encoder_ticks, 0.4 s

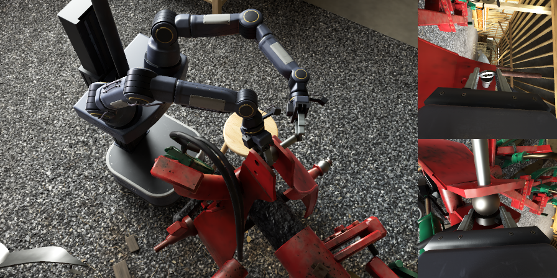R joints -23 46 -2 59 139 -63 -35, 673 -107 1139, 47 -19 -86, 80 -34 50, 55. L joints 28 76 69 58 6 36 -1, 735 35 1134, 46 -89 0, 0 0 100, 36. Torso joints 565. Camera 830 -646 2349, -26 37 -89, 85 53 -2
1788,2568,2023,2717,3626,1326,1644,55,2365,2917,2837,2703,2113,2454,2035,36,565

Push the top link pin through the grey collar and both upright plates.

1788,2566,2023,2720,3626,1328,1645,46,2363,2920,2840,2706,2114,2451,2033,0,565
